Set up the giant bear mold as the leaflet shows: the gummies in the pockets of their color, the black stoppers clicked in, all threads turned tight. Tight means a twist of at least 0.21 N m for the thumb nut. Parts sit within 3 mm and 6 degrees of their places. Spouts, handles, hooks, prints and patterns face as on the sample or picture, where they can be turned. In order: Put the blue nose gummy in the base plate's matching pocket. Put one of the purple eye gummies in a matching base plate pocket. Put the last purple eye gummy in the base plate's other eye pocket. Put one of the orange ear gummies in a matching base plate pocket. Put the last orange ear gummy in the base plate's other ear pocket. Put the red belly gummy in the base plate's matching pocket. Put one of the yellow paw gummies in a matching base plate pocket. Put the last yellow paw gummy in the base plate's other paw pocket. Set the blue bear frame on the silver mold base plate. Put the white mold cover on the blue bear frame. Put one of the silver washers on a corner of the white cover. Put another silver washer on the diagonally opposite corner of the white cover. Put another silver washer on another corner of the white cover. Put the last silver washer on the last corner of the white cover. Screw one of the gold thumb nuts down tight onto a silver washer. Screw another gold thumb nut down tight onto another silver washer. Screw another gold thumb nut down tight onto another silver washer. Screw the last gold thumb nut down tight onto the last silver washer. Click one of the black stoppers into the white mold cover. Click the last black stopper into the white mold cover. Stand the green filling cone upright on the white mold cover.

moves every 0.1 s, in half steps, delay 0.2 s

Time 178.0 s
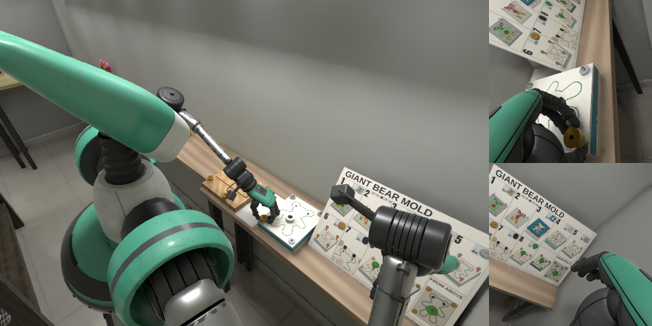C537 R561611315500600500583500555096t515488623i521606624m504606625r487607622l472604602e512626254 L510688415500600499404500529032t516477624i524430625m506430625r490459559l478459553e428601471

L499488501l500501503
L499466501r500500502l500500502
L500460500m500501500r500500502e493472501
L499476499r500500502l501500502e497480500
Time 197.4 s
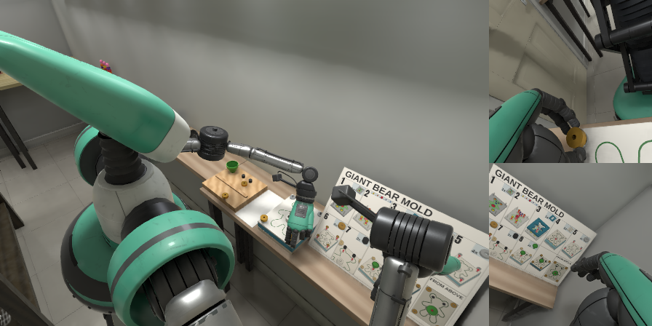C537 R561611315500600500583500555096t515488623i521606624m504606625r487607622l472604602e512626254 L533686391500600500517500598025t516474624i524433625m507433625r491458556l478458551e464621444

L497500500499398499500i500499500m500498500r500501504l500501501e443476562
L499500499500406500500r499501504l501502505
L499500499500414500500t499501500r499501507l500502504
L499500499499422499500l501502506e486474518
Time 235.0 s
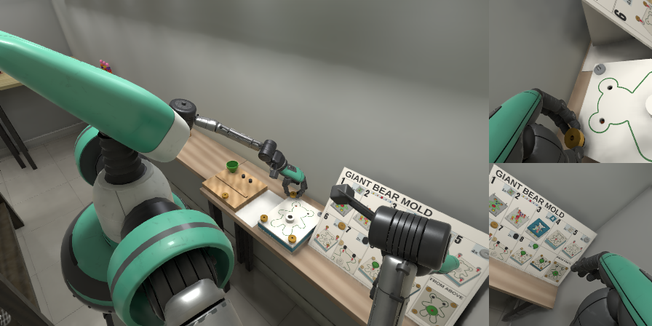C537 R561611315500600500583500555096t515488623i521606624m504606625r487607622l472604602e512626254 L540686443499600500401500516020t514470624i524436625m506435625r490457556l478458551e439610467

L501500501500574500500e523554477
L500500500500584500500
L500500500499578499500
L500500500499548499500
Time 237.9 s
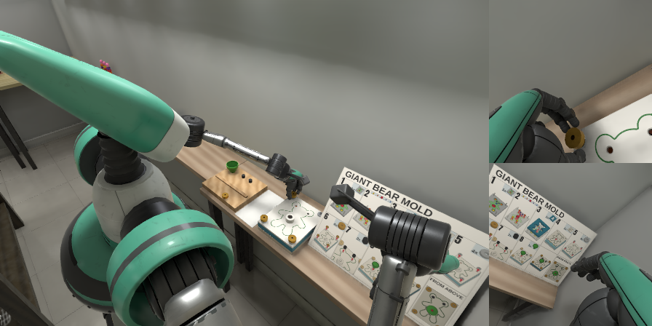C537 R561611315500600500583500555096t515488623i521606624m504606625r487607622l472604602e512626254 L541686443501600499452500413029t514475624i524431625m506431625r490459563l478460557e452624455

L499500499501462501500m500504500
L497500500501484501500i499501500m500501500
L497502500500500503500t500494498i499502499m500502499r500500499l500500499
L497502500500544503500t501490497i499504498m500504498r500500497l501500497
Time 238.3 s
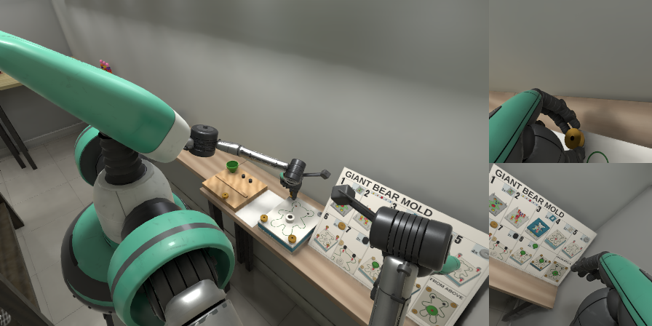C537 R561611315500600500583500555096t515488623i521606624m504606625r487607622l472604602e512626254 L541686443501600499495499400022t515472625i524435626m506434625r490460566l479461560e459625448

L499500501500588500500t501493498i499503499m500503499e441484560
L497500503500612500500t500494498i499504499m500503499r500500497
L497500503500616500500t499493498m500503499r500500497l501500497
L499500501500616500500t499491498i500505499m500504499e426474555
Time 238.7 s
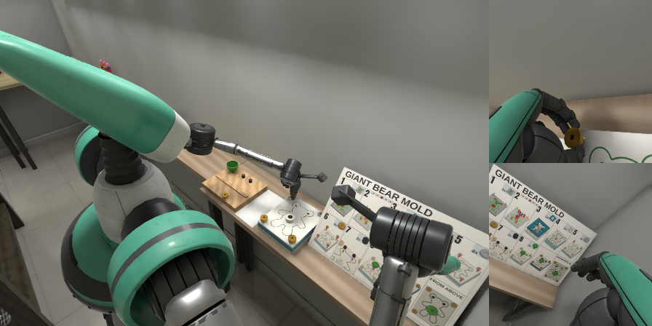C537 R561611315500600500583500555096t515488623i521606624m504606625r487607622l472604602e512626254 L541686443500600500449500414021t516470624i523435625m506434625r490460563l479461557e450623457

L499500501499614499500r500500497
L499500501497604500500i499506499r500499497l500500498e456468531
L499500501497594500500t498491498
L499498501499586499500
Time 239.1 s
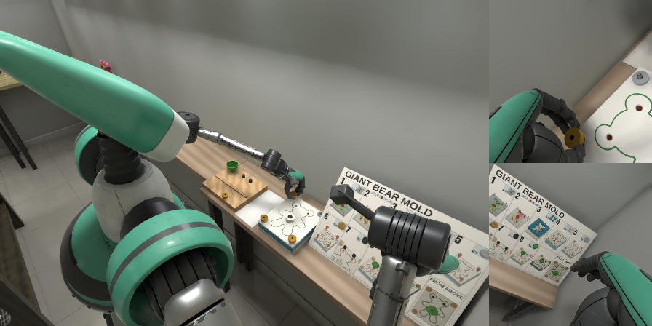C537 R561611315500600500583500555096t515488623i521606624m504606625r487607622l472604602e512626254 L540686443500600500406500466020t516470624i524435625m506434625r490460560l480461554e438618466

L500500503499582499500m500505498r500499498l500499499
L501500501500578500500
L501500501500578500500
L501498501499582499500r499499499l500499499
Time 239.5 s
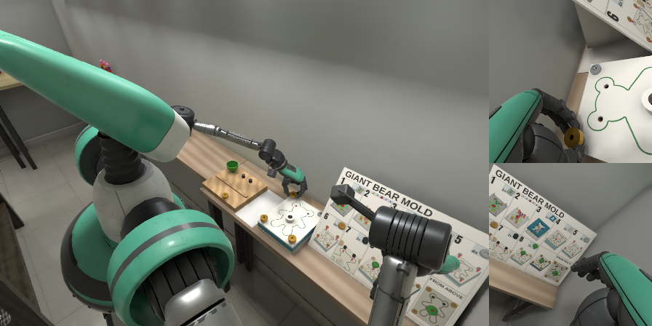C537 R561611315500600500583500555096t515488623i521606624m504606625r487607622l472604602e512626254 L540686443500600500403500524020t515470624i523435625m506434625r490459558l479461553e438616466

L501498501499586499500e542542466
L501498501499566499500
Lt499492498i500504499r500499499l500499499
L500498500500510500500t500496499i500502499m500502499
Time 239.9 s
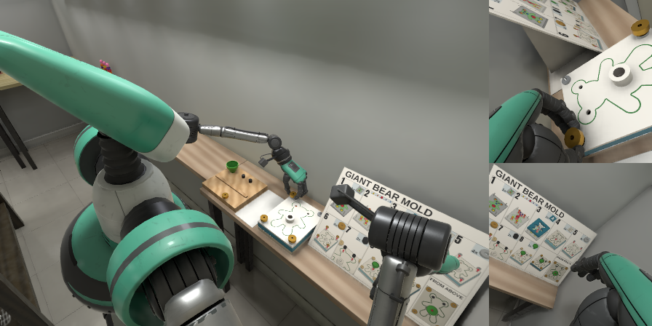C537 R561611315500600500583500555096t515488623i521606624m504606625r487607622l472604602e512626254 L541686444500600500431500572020t515470624i523436625m506434625r490458557l478459552e445623461

L500498500500506500500t500500499i500499500m500499500r500501500l500501500
L500500500500480500500t500501500m500499500r500501501l500501501
L500500500501440501500t500502500i500498500m500498500
L499500501501414501500t500502500i500497500m500497500
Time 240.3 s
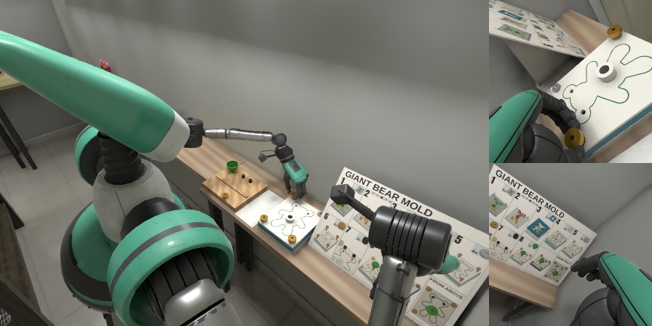C537 R561611315500600500583500555096t515488623i521606624m504606625r487607622l472604602e512626254 L541686444500600499434501575023t516472624i524435625m506433625r490458556l478460551e445623460

L500498500501412499500t500502500
L499500499499418499500m500499500
L499498496499420499500t500502500i500499500m500501500r500500502l501500502
L500500497500416500500r500502503l501501504
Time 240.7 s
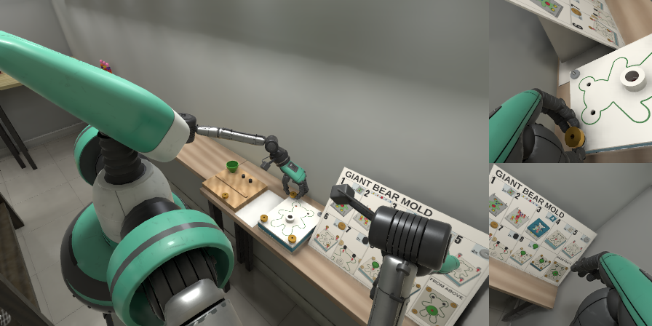C537 R561611315500600500583500555096t515488623i521606624m504606625r487607622l472604602e512626254 L541686444500600500406500533027t515474624i524432625m506431625r490458557l478460552e437619466

L501498499500414500500r500501506l501501503
L501500501500404500500
L501498501501392499500l500500502
L501500499501384499500r500500502
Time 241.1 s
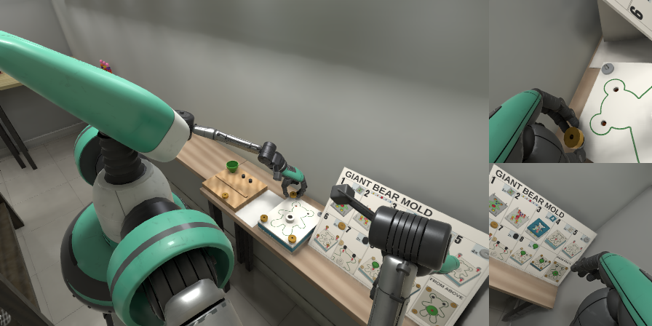C537 R561611315500600500583500555096t515488623i521606624m504606625r487607622l472604602e512626254 L540686443500600499403499476028t515475624i524431625m506432625r490460561l478461555e438621465

L501500499501382499500m500499500r500500502
L501500499501382501500r500500502l501500502e579520435
L500500500500384503500t500499500i500501500m500500501r500500502l501500503
L499498499500416503500t500496500i500505500m500504500
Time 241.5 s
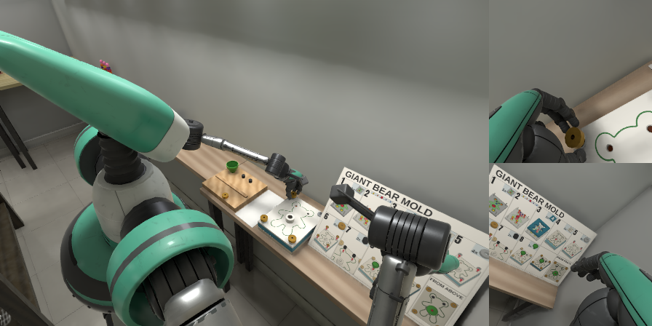C537 R561611315500600500583500555096t515488623i521606624m504606625r487607622l472604602e512626254 L541686443501600499449500414029t515475624i524431625m506431625r490460564l478461557e451627455

L497502497500458503500
L497502500501486501500t500496500i500504500m500505500
L497502500501494501500i499501499m500501499
L497500500500526503500t500494499i499503499m500503499r500500498l500500498
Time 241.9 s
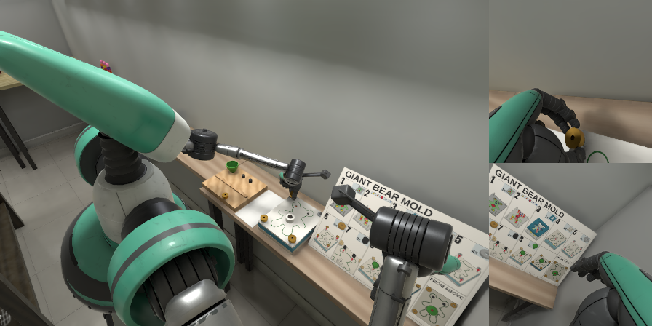C537 R561611315500600500583500555096t515488623i521606624m504606625r487607622l472604602e512626254 L541686443501600499495499400023t515472624i524435626m506434625r490460566l479461560e459628447

L500500500499572501500t501490497i499505498m500504498r500500497e453486553
L499500501500604500500t500491497l501500497
L496500501500614500500t500490497i499506498m500506498r500500497
L499500501500616500500i499505499r500500497l501499498e424474559
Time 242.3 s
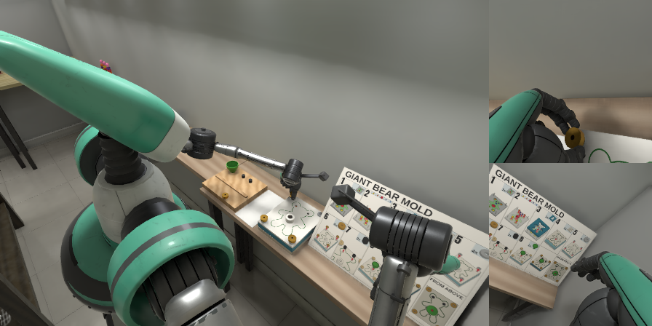C537 R561611315500600500583500555096t515488623i521606624m504606625r487607622l472604602e512626254 L541686443500600499466499406020t516471624i524436625m506435625r490460564l479461558e451626455

L499500501497618500500t499491498i499506499l500500498
L499498501497610500500r500500497l500500498
L497500500499600499500e466470525
L499500501499592499500t498491498r500499497l500499498
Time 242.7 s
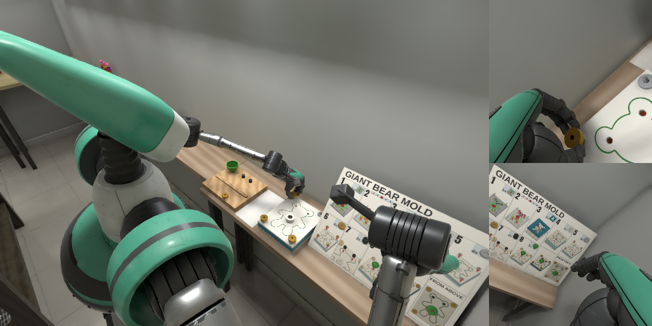C537 R561611315500600500583500555096t515488623i521606624m504606625r487607622l472604602e512626254 L541686443499600499409499460020t517470624i523436625m506435625r490460561l479460555e438621465

L499498501499586499500
L500500503499582499500
L500498503500580500500r500499498l500499498
L501498501499584501500
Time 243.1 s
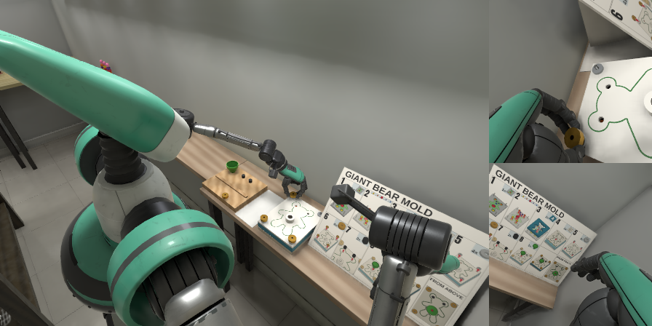C537 R561611315500600500583500555096t515488623i521606624m504606625r487607622l472604602e512626254 L541686443500600500404500528020t516470624i523436625m506435625r490459558l478459553e437618466

L501500501497588500500
L500498500496570498500r499499499
L500498500499536499500
hold
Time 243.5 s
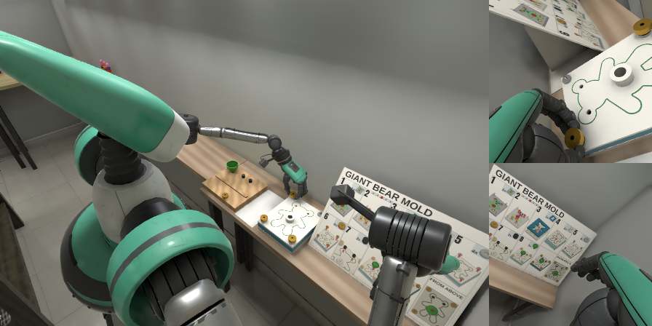C537 R561611315500600500583500555096t515488623i521606624m504606625r487607622l472604602e512626254 L541686444500600500430500571020t516470624i524436625m506435625r490458556l478458551e444622461

hold
L500498500500504500500t499493498i500503499m500504499r500499500
L501498501500502500500t500498500i500501500m500501500r500499500
L501498501500470500500t500501500i500499500m500499500r500501500
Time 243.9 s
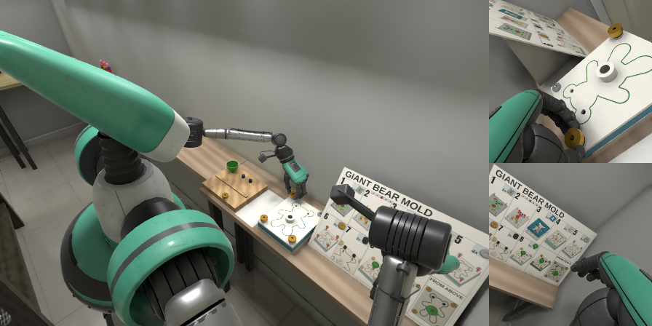C537 R561611315500600500583500555096t515488623i521606624m504606625r487607622l472604602e512626254 L541686444501600500437501578020t516470624i524436625m506435625r490458556l478458551e446623460

L500500500500432500500t500501500i500499500m500499500r500501500e456480531
L499500501500414500500t500502500i500498500m500498500
L497500500500416500500t500502500i499498500m500497500
L497500497497418500500t500502500m500498500e475494514
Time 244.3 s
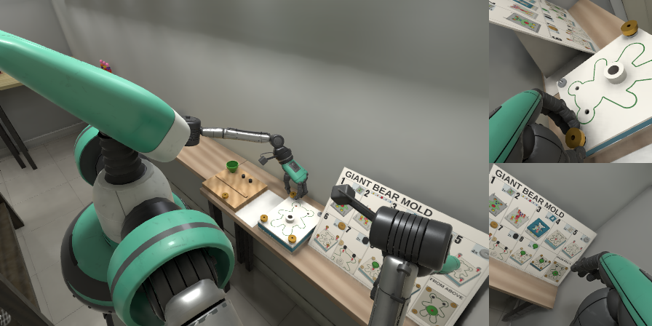C537 R561611315500600500583500555096t515488623i521606624m504606625r487607622l472604602e512626254 L541686444500600500417500556023t516472625i524434626m506434625r490458556l478458551e439619465

L499500496497416500500i499499500e480528502
L500502497500410500500t500501500i500499500r500501502l500501502e487564485
L501498501501402499500r500501506l500501503e504566475
L501498501501392499500l500501503
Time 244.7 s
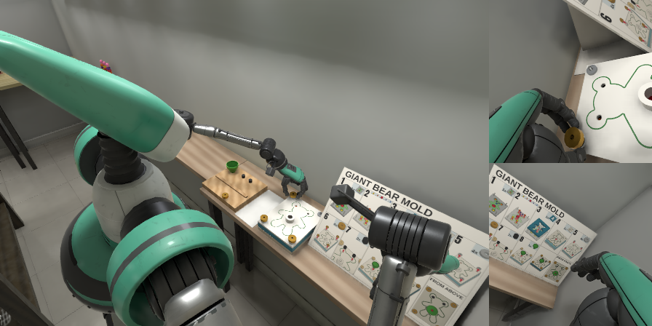C537 R561611315500600500583500555096t515488623i521606624m504606625r487607622l472604602e512626254 L540686443500600499400500502027t516474625i523432626m506431625r490458556l478458551e435623465

L501498501500384500500l500500503
L501500499501382501500t499501500r500500502l500500503
L501500499501382501500t499496500i500505500m500504500r500500504l501501505e580520437
L501502499501386501500t500496499i500502499m500502499
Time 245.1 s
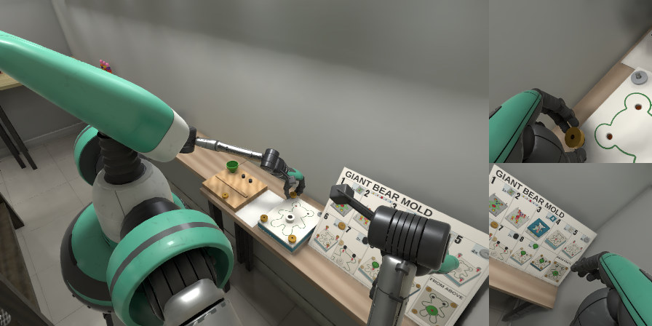C537 R561611315500600500583500555096t515488623i521606624m504606625r487607622l472604602e512626254 L541686443501600498425500434028t516474625i523431626m506431625r490459562l478460555e443632457

L500500500501398501500t500499500i500502500m500501500
L496502498501434504500t501499500i500501500m500501500
L497500500501482504500t501494499i500503500m500502500
L499500501501546501500t501490498i500506499m500505499r500500497l500500497
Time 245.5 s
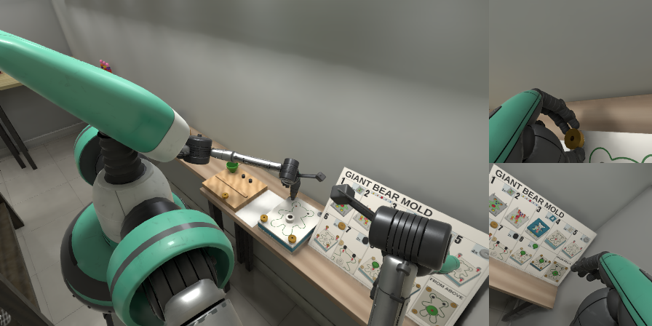C537 R561611315500600500583500555096t515488623i521606624m504606625r487607622l472604602e512626254 L541686443502600499489499401024t515473624i523434625m506433625r490459566l479461559e456635445

L499500501500592500500t501489497m500505498l501500497e437488567
L496500501500612500500t500491498r500500497
L496500501499616501500t500490497m500504498r500500497l501499498
L499500501499618501500t499490497l501500498e427474557
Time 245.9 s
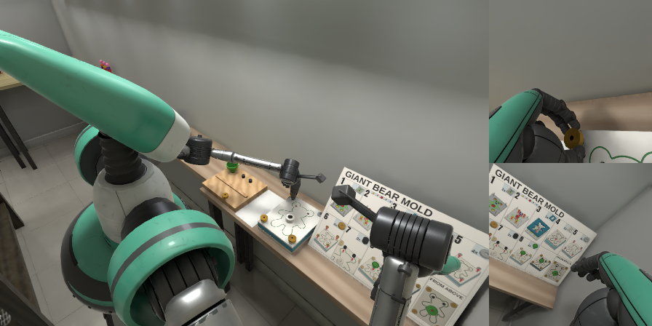C537 R561611315500600500583500555096t515488623i521606624m504606625r487607622l472604602e512626254 L541686443501600500455500411020t516471624i524436625m506435625r490459563l479461557e447633454

L499500501500616500500i499505498r500500497l500500498
L499500501499606499500r500500497l500500498
L499500501497598500500e479466521
L500498503497592500500r500499497l500499498
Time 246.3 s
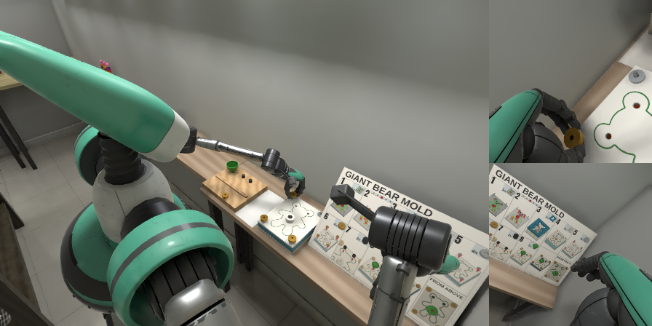C537 R561611315500600500583500555096t515488623i521606624m504606625r487607622l472604602e512626254 L541686443500600500402500478019t516470624i524436625m506435625r490460560l479460554e435628463

L500498503499590499500
L500498503499588499500
L501498501499590499500t499491498r500499499l500499498
L501498501499592499500t499492498i499504499l500499499
